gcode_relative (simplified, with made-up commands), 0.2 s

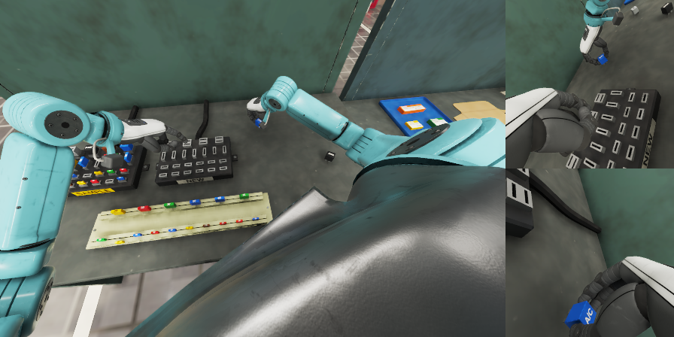R 514 -382 59, 7 -26 -96, 99 14 3, 23, tips 15 27 124, 24 64 126, 7 65 125. L 478 -24 162, 0 0 -100, -43 90 0, 0, tips 33 -78 95, 29 -110 122, 6 -40 64. Base. Camera 111 -42 528, 43 -33 -84, -61 -80 0

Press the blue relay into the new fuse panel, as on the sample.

T1 G91 G1 X-15.7 Y15.9 Z-1.5 A0.1 B-0.2 C-8.1 S7.8
